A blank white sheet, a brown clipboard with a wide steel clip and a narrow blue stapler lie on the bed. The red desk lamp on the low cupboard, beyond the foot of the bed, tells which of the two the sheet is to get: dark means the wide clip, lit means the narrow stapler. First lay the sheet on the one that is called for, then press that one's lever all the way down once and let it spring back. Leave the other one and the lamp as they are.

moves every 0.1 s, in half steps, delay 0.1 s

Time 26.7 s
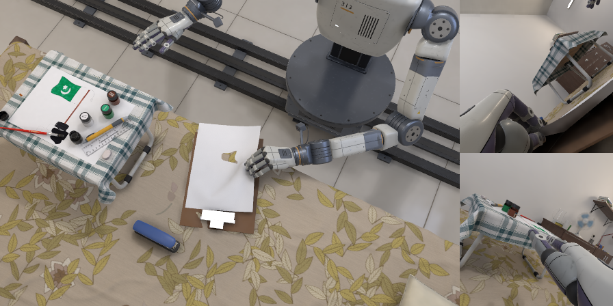C567 R440798463461581457425444463030t562600575i526641600m505650606r483639604l462617592e487763575 L508831379421558478559581503000t514456624i521448626m505449628r487453621l472451609e636839414

Rt494479513i491444528m499432520r502455518l501481511
Rt484465513i493422520m501401488r505413499l509441508
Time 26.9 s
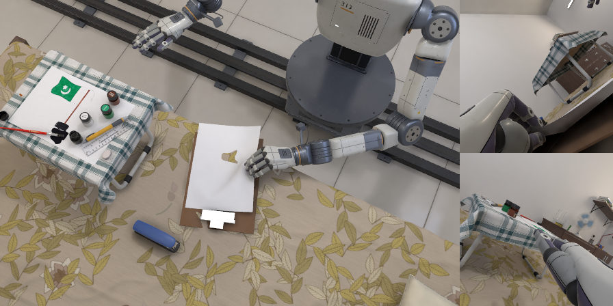C567 R440798463461581457425444463024t559601576i524634607m504647608r483638604l461618591e487763575 L508831379421558478559581503000t514456624i521448626m505449628r487453621l472451609e636839414

Rt472457502i498433505m502421458r506416461l515425480
Rt471462494i500462497m502464457r505452447l512448457
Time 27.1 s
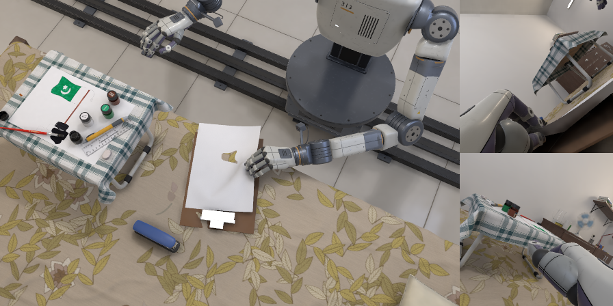C567 R440798463461581457425444463000t551583587i517587628m504579622r485588620l465591604e487763575 L508831379421558478559581503000t514456624i521448626m505449628r487453621l472451609e636839414

Rt481477494i501486497r502488465l509482466
Rt490489497i500496499m501498493l503498487
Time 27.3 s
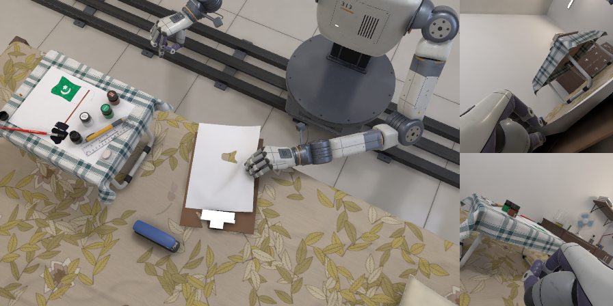C567 R440798463461581457425444463000t532556585i517552626m505545584r490541578l475540577e487763575 L508831379421558478559581503000t514456624i521448626m505449628r487453621l472451609e636839414

Rt496498498i500496499m500500495r500500497l501500495
R502494498502498500500t498498499i500498499l500500496 Lt505472486
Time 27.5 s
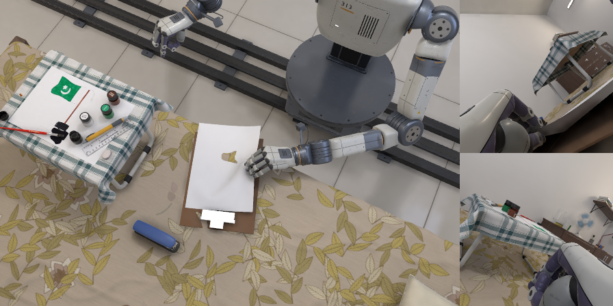C567 R440798463461581457425444463000t523546582i517550625m506543578r490540567l478539564e487763575 L508831379421558478559581503000t514456624i521448626m505449628r487453621l472451609e636839414

R511474494503492503500t499499498 Lt503483492i499509496m500504496r500494501l499495501
R523450489505484507500 Lt502503498i500493500m499493497r500487501l498487501
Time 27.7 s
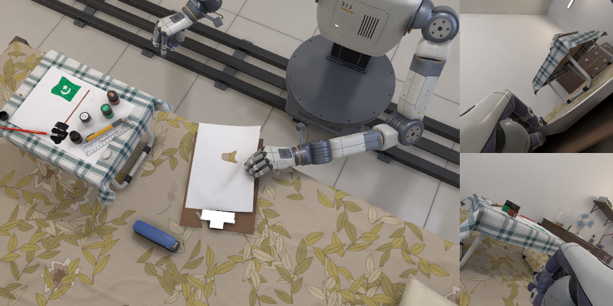C567 R441797463461581457426445463000t522545581i517548624m506544575r490540567l478539561e487763575 L507831379421558478559581503000t514456624i521448626m505449628r487453621l472451609e636839414

R537428482506476511500 Lt501516500i500487500m499485498r500483501l499480501
R549416474508472512500 L502500498t501519501i499485500m500485499r501489500l501486500
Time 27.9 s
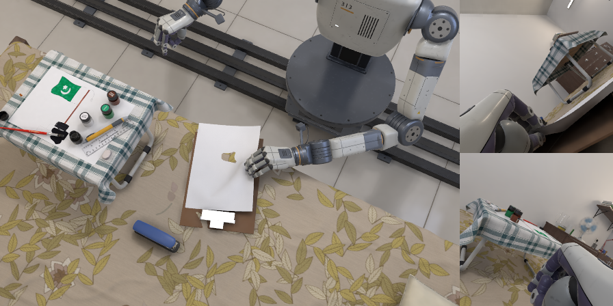C567 R443793462461581457429444458000t521544580i517548624m506544575r490540566l478539560e488762576 L507831379421558478559581503000t514456623i521446626m504446626r487447622l471445610e636839414

R558412470505468513500e503496505 L513500499i500490499r500492499l501494499
R564418469503468515500 L525498499t500506500i500496499m500497500r500495499l501498499
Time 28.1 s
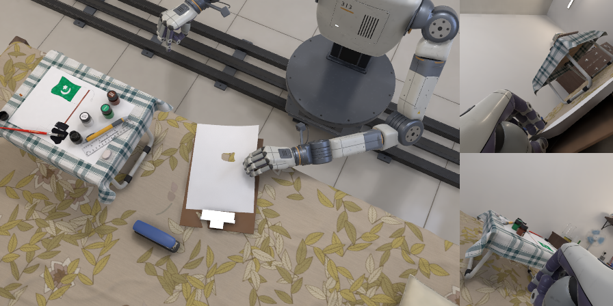C567 R448784459462581455436442450000t521544580i517548624m506544575r490540566l478539560e488760576 L508831379421558478559581503018t515469624i521436626m504436625r488437622l471433610e636839414

R570422469501466515500 L539498498t500501500
R577432468499466512500 L553494500i500501500
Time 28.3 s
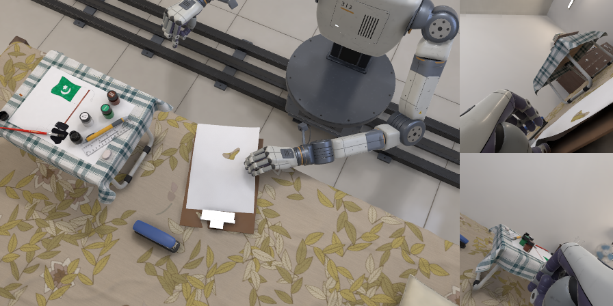C567 R454775456463579452446439442000t521544580i517548624m506544575r490540566l478539560e488760576 L510831379421558478558581503026t515473624i521432625m504432625r488434621l472432610e638840414

R583442469496468509500 L573480502503498495500
R588450472492468507500 L587464507507494489500e532542558
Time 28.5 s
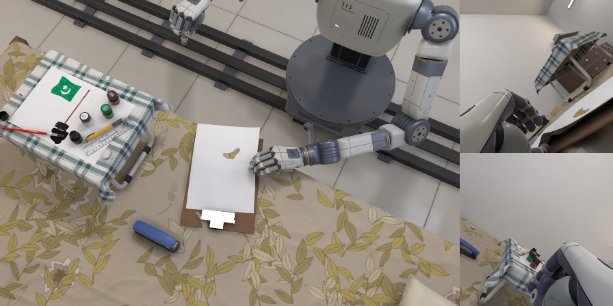C567 R462768452465578448456437436000t521544580i517548624m506544575r490540566l478539560e488760576 L515831379421558478559581503026t515474624i521432625m504433625r488432621l472431609e643841415

R590460475487468501500 L592448510509490486500e506546573
R583468477483472492500 L589440514512486482500
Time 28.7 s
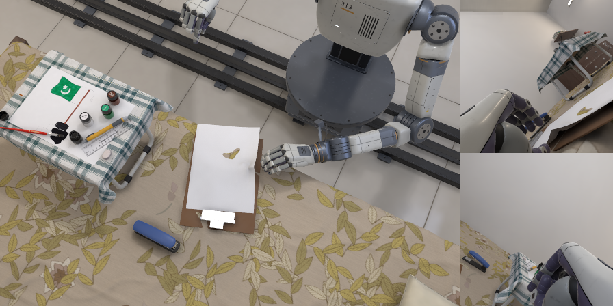C567 R471762449470576442465435433000t521544580i517548624m506544575r490540566l478539560e486761574 L524827380424561478561579506026t515474624i521433625m504433625r488432621l472431609e647845420

R562480479479480483500 L587436513513484480500
R540488478477486474500 L585434513513486478500
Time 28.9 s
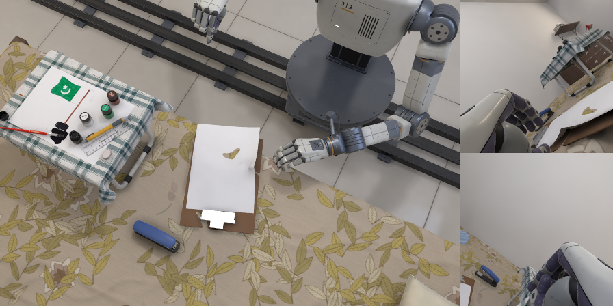C567 R481759446477573435471431433000t521544580i517548624m506544575r490540566l478539560e486762573 L534821381429566477565575512026t515474624i521433625m504433625r488432621l472431609e647849427

R529500472480488471500 L583434514515486479500e490494488
R529510463483488467500 L579434515515486481500e459496499
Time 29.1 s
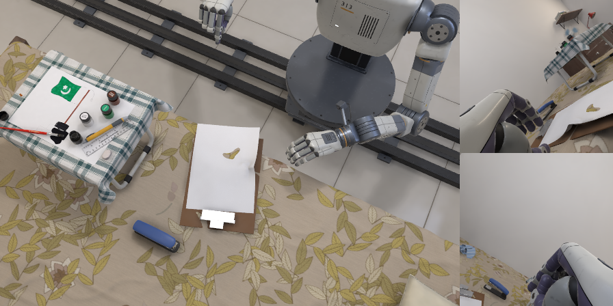C567 R486757444487569429468429437000t521544580i517548624m506544575r490540566l478539560e485763573 L543815382435572477570569519026t515474624i521433625m504433625r488432621l472431609e647849427

R536520449487486466500 L567446513512488484500e439498507
R542526431492482470500 L553458510509492488500e440496503
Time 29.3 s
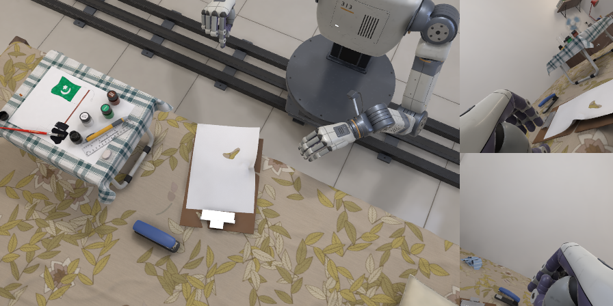C567 R489758440497565424463429440000t521544580i517548624m506544575r490540566l478539560e482765570 L552809384441577477573563526026t515474624i521433625m504433625r488432621l472431609e644848427

R538530414497484475500 L529478507506496491500e462494498
R524530403502488480500
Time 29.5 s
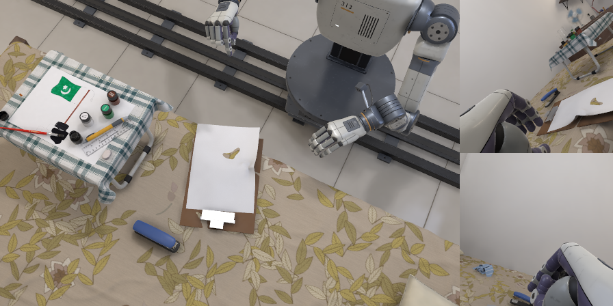C567 R494760433510562422459431440000t521544580i517548624m506544575r490540566l478539560e477768563 L558804385445581478575559531026t515474624i521433625m504433625r488432621l472431609e638848428

R508530397507494487500
R495532394512496492500
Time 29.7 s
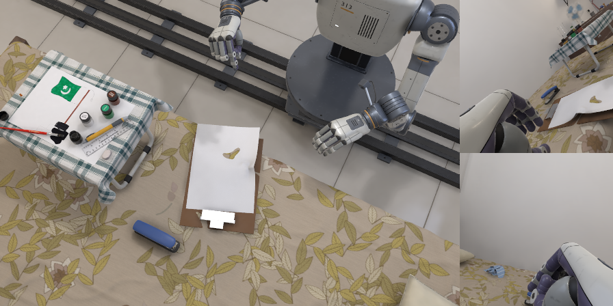C567 R497763423518561423456435438000t521544580i517548624m506544575r490540566l478539560e471773551 L559803385447582478575557532026t515474624i521433625m504433625r488432621l472431609e636848427

R486532397515500499500e475532380
R480532397517502506500e484522386
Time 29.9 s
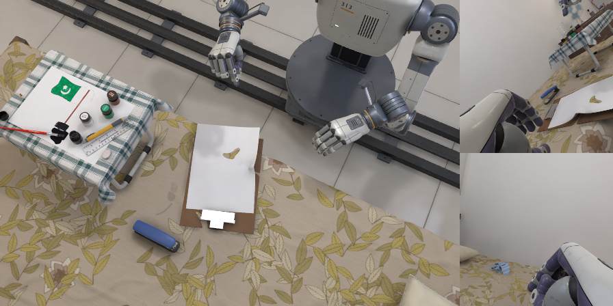C567 R497767412521564426455439435000t521544580i517548624m506544575r490540566l478539560e467778537 L559803385447582478576557532026t515474624i521433625m504433625r488432621l472431609e636848427

R475534398518504510500e494514388
R472536397518506512500e501510394
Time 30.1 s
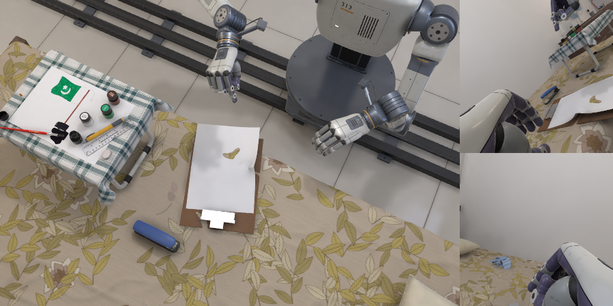C567 R495770402520568430456442431000t521544580i517548624m506544575r490540566l478539560e465780525 L559803385447582478576557532026t515474624i521433625m504433625r488432621l472431609e636848427

R469536401519506515500 L500500500
R466538402521506515500
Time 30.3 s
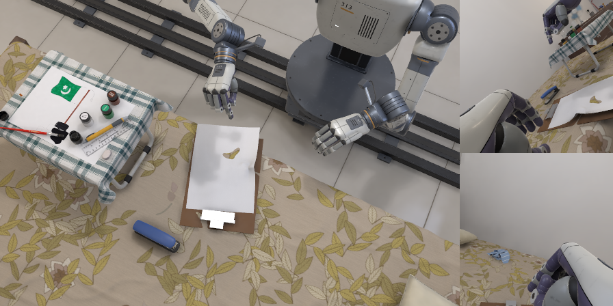C567 R492774391517574434457445428000t521544580i517548624m506544575r490540566l478539560e465781514 L559803385447582478576557531026t515474624i521433625m504433625r488432621l472431609e636848427

R466540404521506515500
R466540404521506517500
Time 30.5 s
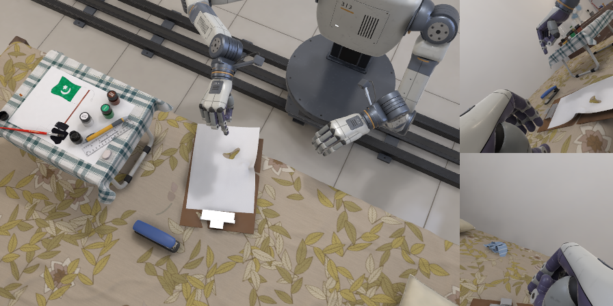C567 R489779381512579440459449424000t521544580i517548624m506544575r490540566l478539560e466781503 L559803385447582478576557532026t515474624i521433625m504433625r488432621l472431609e636848427

R466544404523506517500
R467548407523504517500
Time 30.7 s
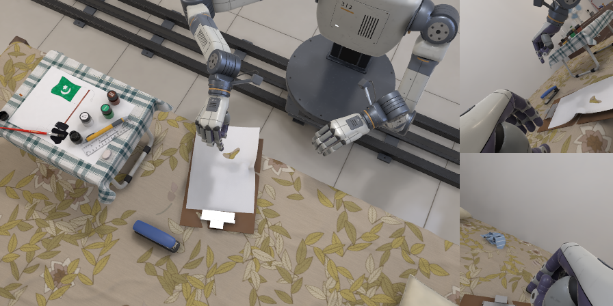C567 R485783371506584447460453421000t521544580i517548624m506544575r490540566l478539560e469780493 L559803385447582478576557531026t515474624i521433625m504433625r488432621l472431609e636848427

R472556412523504515500
R477566417522502513500
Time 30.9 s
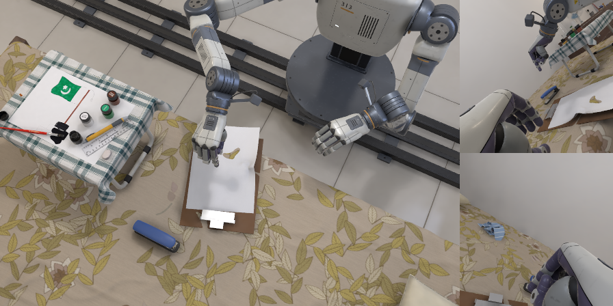C567 R482789362501589454462458418000t521544580i517548624m506544575r490540566l478539560e473779482 L559803385447582478576557532026t515474624i521433625m504433625r488432621l472431609e636848427

R484576423522500511500
R491584430520500511500
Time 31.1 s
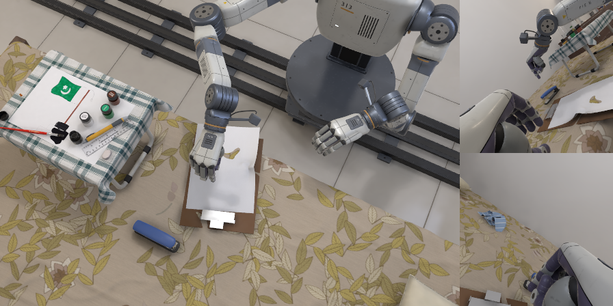C567 R480795353497592462463463415000t521544580i517548624m506544575r490540566l478539560e478778473 L559803385447582478576557531026t515474624i521433625m504433625r488432621l472431609e636848427

R496588436519500508500
R499588440515498507500
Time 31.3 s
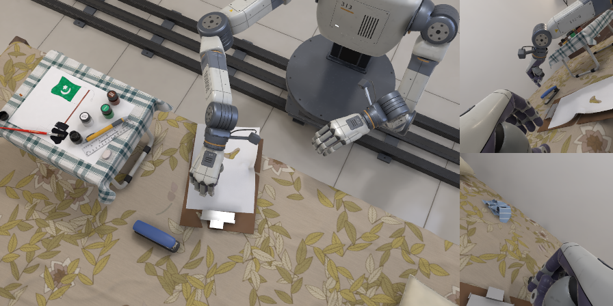C567 R479804346494595469465469412000t521544580i517548624m506544575r490540566l478539560e484779465 L559803385447582478576557532026t515474624i521433625m504433625r488432621l472431609e636848427

R503576451507500504500
R504560462
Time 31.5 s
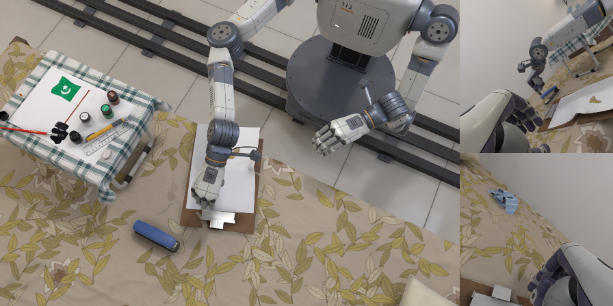C567 R479813340492597475466474410000t521544580i517548624m506544575r490540566l478539560e492780457 L559803385447582478576557532026t515474624i521433625m504433625r488432621l472431609e636848427

R504546472
R502534480
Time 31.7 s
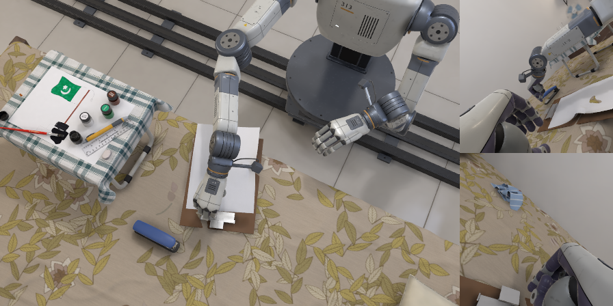C567 R480820336492597476466475409000t521544580i517548624m506544575r490540566l478539560e497782452 L559803385447582478576557531026t515474624i521433625m504433625r488432621l472431609e636848427

R500518490
R499504496
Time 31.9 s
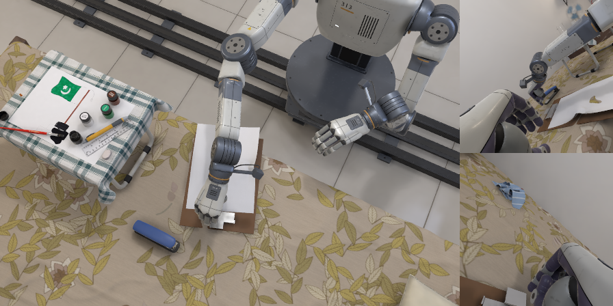C567 R480824334492597476466475409000t521544580i517548624m506544575r490540566l478539560e501783450 L559803385447582478576557531026t515474624i521433625m504433625r488432621l472431609e636848427

hold
hold
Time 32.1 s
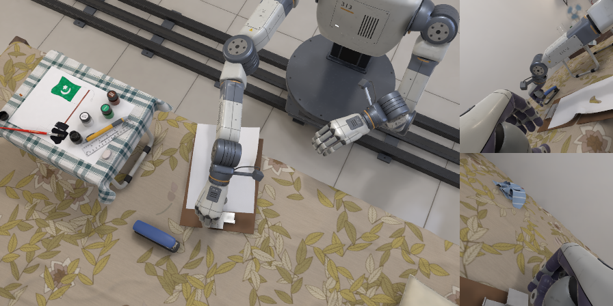C567 R480824333491597476466474410000t521544580i517548624m506544575r490540566l478539560e502784449 L559803385447582478576557531026t515474624i521433625m504433625r488432621l472431609e636848427

hold
R500502500 Lt500502500i500498500m500498500r500498500l500498500
R503514503 Lt500514500i500486500m500486500r500488501l500486500
R505526505 Lt500525500i500474500m500479500r500480501l499478499
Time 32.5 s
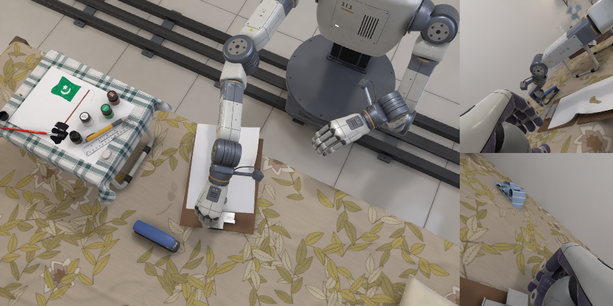C567 R480824333491597476466474410000t521544580i517548624m506544575r490540566l478539560e502784449 L559803385447582478576557531026t515474624i521433625m504432625r488432621l472430609e636848427

R503530505 Lt500532499i500467499m500472501r500468500l500475495
R502528500 Lt500525499i500475499m500478501r500479500l501483494
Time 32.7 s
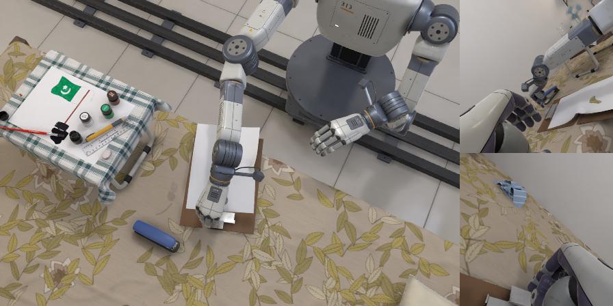C567 R481827333491597476466474410000t521544580i517548624m506544575r490540566l478539560e501785450 L559803385447582478576557531052t515487625i521419625m504420626r488420622l472416610e636848427

R502524498 Lm500483500r500487499l501488495
R502522500 Lt500505499m500491499r500493499l500495497
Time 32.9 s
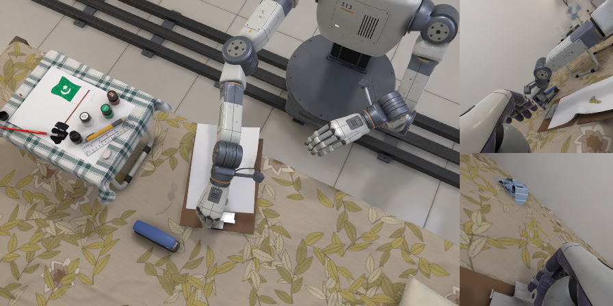C567 R481830334491597476466474410000t521544580i517548624m506544575r490540566l478539560e501786450 L559803385447582478576557531092t515507624i521397625m504402627r487401622l472403606e636848427

R500520500 Ll500498499
R500524502i499503501 Ll500499500
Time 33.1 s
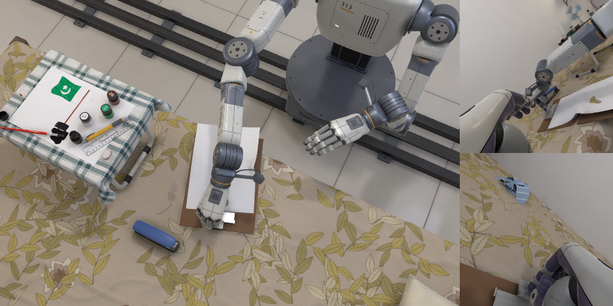C567 R481831333491597475466474410000t521544580i517548624m506544575r490540566l478539560e502787450 L559803385447582478576557531096t515511623i521394624m504395626r487397622l472398603e636848427

R500530500
R500536502 Lr500499500l500499499
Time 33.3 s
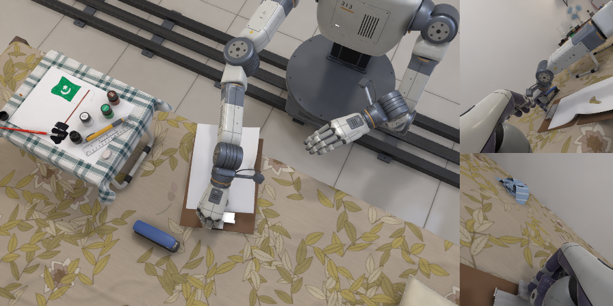C567 R481832333491596475466473410000t521544580i517548624m506544575r490540566l478539560e502787450 L559803386447582478576557531096t515512623i521394624m504393626r487394622l472397603e636848427

R500536502
R498538502i500502501
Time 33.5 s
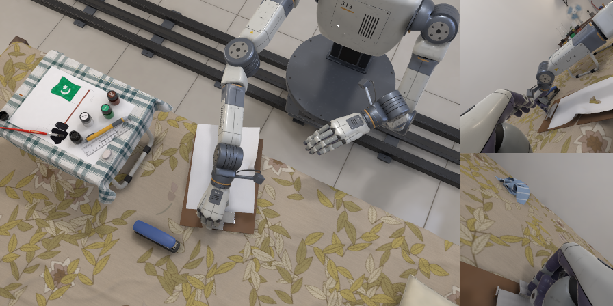C567 R481833333491596474466473410000t521544580i517549625m506544575r490540566l478539560e502788449 L559803386447582478576557531096t515512623i521394624m504393626r487393621l472397603e636848427

R498538502504500499500
R497538503i500499500
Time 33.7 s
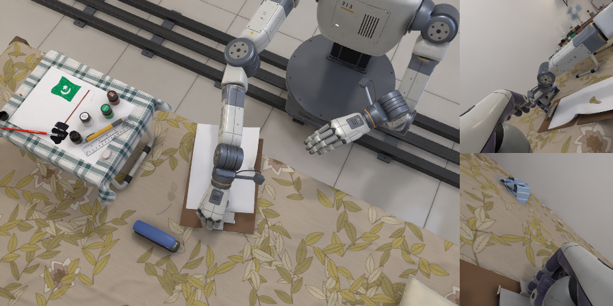C567 R481834333491596474466473410000t521544580i517551625m506544575r490540566l478539560e503789449 L559803386447582478576558531096t515512623i521394624m504393626r487393621l473399604e636848427

R497536503i500496499
R497538503i501495498
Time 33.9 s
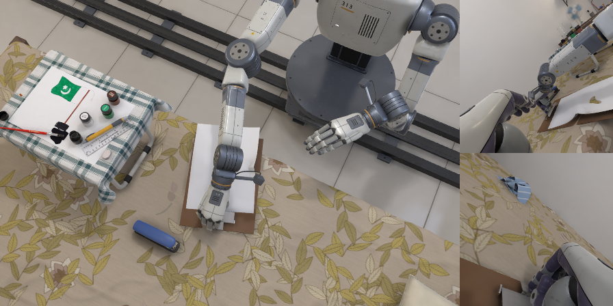C567 R481835333491596474466473410000t521544580i517551626m506544575r490540566l478539560e503789449 L559803386447582478576557531096t515512623i521394624m504393626r487393621l473399604e636848427

Ri501494498
Ri501495498
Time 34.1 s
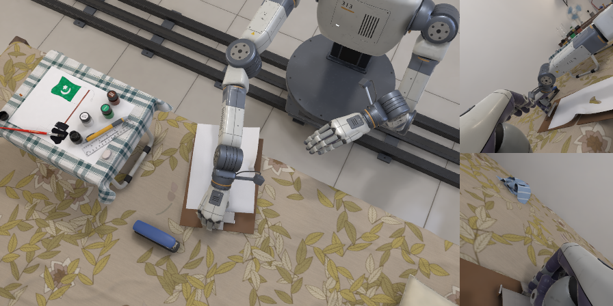C567 R481835333491596474466472410000t521544580i517551625m506544575r490540566l478539560e503789449 L559803386447582478576558531096t515512623i521394624m504393626r487393621l473399604e636848427

hold
Ri501494498
Ri501493498
hold
